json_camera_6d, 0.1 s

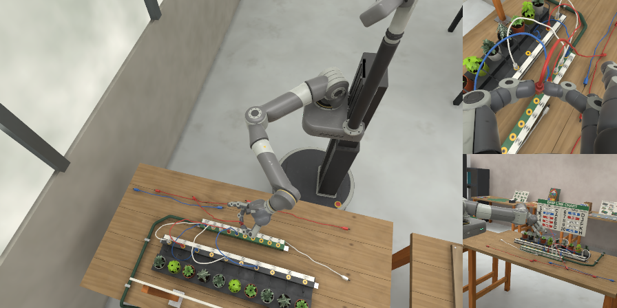R 43 317 1339, -64 53 55, -25 -83 50, 7, tips 0 -18 157, 30 100 175, 0 13 159, -30 94 176. Base. Camera 1547, -9 -50 -86
{"arm": {"position": [0.043, 0.317, 1.339], "rotation": [-0.724, -0.184, -0.665, -0.253, -0.826, 0.504], "gripper": 0.007, "thumb": [0.000, -0.018, 0.157], "index": [0.030, 0.100, 0.175], "middle": [0.000, 0.013, 0.159], "ring": [-0.030, 0.094, 0.176]}, "base": [0.000, 0.000, 0.000]}

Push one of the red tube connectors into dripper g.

{"arm": {"position": [0.025, 0.302, 1.299], "rotation": [-0.714, -0.155, -0.683, -0.303, -0.811, 0.501], "gripper": 0.000, "thumb": [0.000, -0.003, 0.149], "index": [0.030, 0.099, 0.175], "middle": [0.000, -0.011, 0.144], "ring": [-0.030, 0.095, 0.176]}, "base": [0.000, 0.000, 0.000]}
